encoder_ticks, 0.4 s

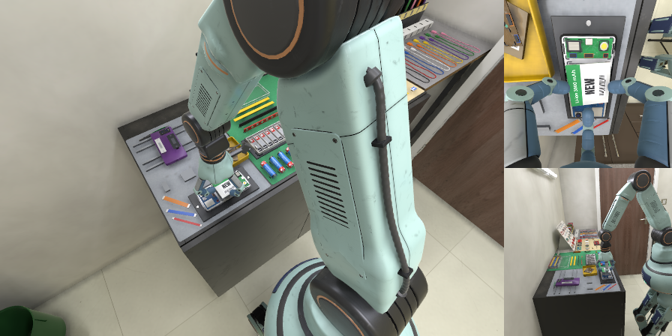R joints -6 19 127 -1 30 -143, 371 42 40, -1 0 -100, -87 50 1, 50, tips 0 -37 137, 34 21 138, -20 11 129. Torso joints 304. Camera 29 169 643, 47 -33 -82, -57 -82 0
1978,2262,3487,2039,2384,417,50,0,-37,137,34,21,138,-20,11,129,304

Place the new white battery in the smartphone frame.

1976,2282,3486,2039,2365,444,35,0,-29,135,23,8,133,-20,12,129,304
